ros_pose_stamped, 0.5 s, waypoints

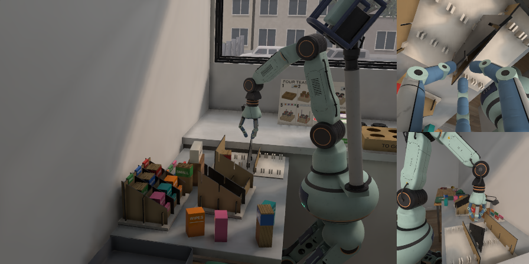R 283 -214 160, 1 1 -100, -99 11 -1, 24, tips 0 -20 146, 17 10 146, -17 10 146. Base. Camera 451 1712 750, 4 -96 -29, -100 -5 1
pose: {position: {x: 0.2831, y: -0.2140, z: 0.1605}, orientation: {x: -0.666, y: 0.746, z: 0.002, w: 0.008}}
gripper: {position: 0.0244}
thumb: {thumb_x: 0.0000, thumb_y: -0.0204, thumb_z: 0.1464}
index: {index_x: 0.0175, index_y: 0.0101, index_z: 0.1462}
middle: {middle_x: -0.0173, middle_y: 0.0101, middle_z: 0.1465}
base: {forward: 0.0000, left: 0.0000, turn_left: 0.000}

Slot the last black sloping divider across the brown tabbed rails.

pose: {position: {x: 0.2736, y: -0.2391, z: 0.1545}, orientation: {x: -0.639, y: 0.769, z: -0.003, w: 0.002}}
gripper: {position: 0.0246}
thumb: {thumb_x: 0.0000, thumb_y: -0.0201, thumb_z: 0.1466}
index: {index_x: 0.0176, index_y: 0.0101, index_z: 0.1462}
middle: {middle_x: -0.0175, middle_y: 0.0101, middle_z: 0.1464}
